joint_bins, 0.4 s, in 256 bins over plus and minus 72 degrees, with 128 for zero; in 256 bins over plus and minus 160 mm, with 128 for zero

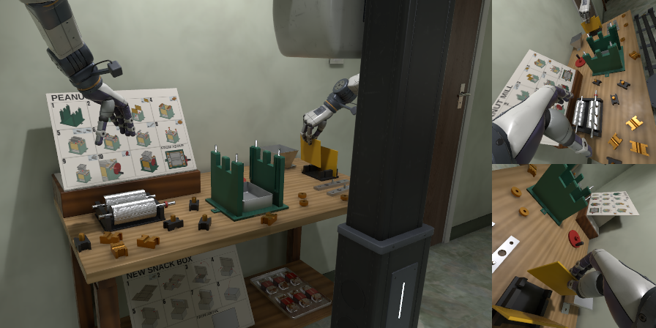R joints 33 58 -59 72 113 -41 -105, 535 -373 929, 34 -6 -94, 16 99 -1, 0, tips 14 41 124, 24 53 126, 6 54 125, -10 41 58, -21 41 53. L joints 70 88 -103 106 117 -33 -61, 408 390 1049, 0 0 -100, -57 82 0, 96, tips 15 12 123, 21 -106 124, 4 -106 125, -13 -107 122, -28 -104 102. Torso joints 926. Base. Camera -586 644 1261, 81 -52 -28, -54 -84 1

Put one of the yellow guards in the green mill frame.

142 130 106 152 80 153 207 1 128 128 128 128 128 128 128 128 128 128 129 127 128 129 127 128 128 128 128 127 128 129 255 128 128 128 128 128 128 128 128 128 128 128 128 128 128 128 127 128 128 128
